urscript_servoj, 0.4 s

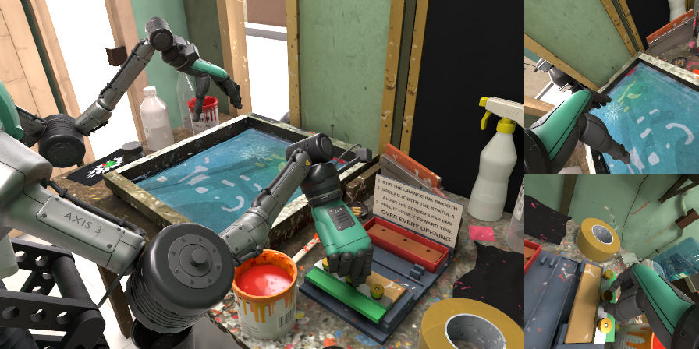R joints 47 37 -45 81 21 -112 120, 518 -350 78, 0 2 -100, -16 -99 -2, 7, tips 16 32 124, 15 64 125, 7 45 63, -11 43 56, -22 42 51. L joints 38 7 -18 107 5 -99 20, 556 125 234, 0 0 -100, -100 0 0, 96, tips 15 12 123, 21 -106 124, 4 -106 125, -13 -107 122, -28 -104 102. Torso joints 258. Base. Camera 118 -705 597, 48 72 -51, 81 -58 -7
servoj([0.8180, 0.6442, -0.7935, 1.4062, 0.3672, -1.9570, 2.0979]) # right
rq_move(235) # right
set_thumb([0.016, 0.032, 0.124]) # right
set_index([0.015, 0.064, 0.125]) # right
set_middle([0.007, 0.045, 0.063]) # right
set_ring([-0.011, 0.043, 0.056]) # right
set_little([-0.022, 0.042, 0.051]) # right
servoj([0.6611, 0.1247, -0.3181, 1.8626, 0.0891, -1.7342, 0.3443]) # left
rq_move(0) # left
set_thumb([0.015, 0.012, 0.123]) # left
set_index([0.021, -0.106, 0.124]) # left
set_middle([0.004, -0.106, 0.125]) # left
set_ring([-0.013, -0.107, 0.122]) # left
set_little([-0.028, -0.104, 0.102]) # left
set_torso([0.258])
set_base([0.000, 0.000, 0.0000])

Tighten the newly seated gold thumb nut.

servoj([0.7009, 0.9798, -0.8775, 1.7492, 0.4241, -1.4325, 1.5411]) # right
rq_move(222) # right
set_thumb([0.015, 0.028, 0.124]) # right
set_index([0.015, 0.067, 0.125]) # right
set_ring([-0.010, 0.042, 0.056]) # right
servoj([0.6583, 0.1252, -0.3181, 1.8596, 0.0893, -1.7299, 0.3441]) # left
set_torso([0.259])
set_base([0.000, 0.000, 0.0002])
